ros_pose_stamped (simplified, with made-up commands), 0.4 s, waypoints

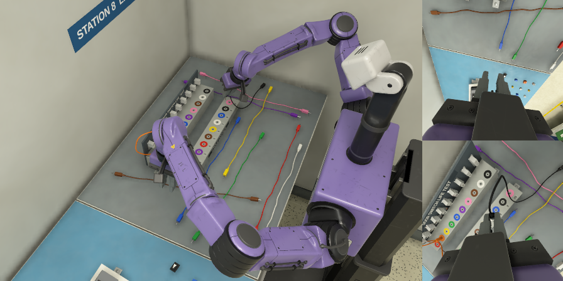R 541 -253 174, 40 -18 -90, -64 -75 -13, 11. L 519 238 232, 7 11 -99, -100 -2 -7, 21. Base. Camera 149 740 1149, 27 -59 -76, -91 -42 0
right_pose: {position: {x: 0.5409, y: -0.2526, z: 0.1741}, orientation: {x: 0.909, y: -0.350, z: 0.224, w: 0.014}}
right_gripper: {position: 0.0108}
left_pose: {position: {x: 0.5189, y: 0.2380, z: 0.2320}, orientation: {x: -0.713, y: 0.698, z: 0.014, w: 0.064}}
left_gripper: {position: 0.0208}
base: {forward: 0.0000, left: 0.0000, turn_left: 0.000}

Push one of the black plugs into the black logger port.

right_pose: {position: {x: 0.5498, y: -0.2882, z: 0.1242}, orientation: {x: 0.904, y: -0.259, z: 0.330, w: 0.083}}
right_gripper: {position: 0.0000}
left_pose: {position: {x: 0.5191, y: 0.2381, z: 0.2321}, orientation: {x: -0.713, y: 0.698, z: 0.014, w: 0.064}}
base: {forward: -0.0001, left: 0.0000, turn_left: 0.000}
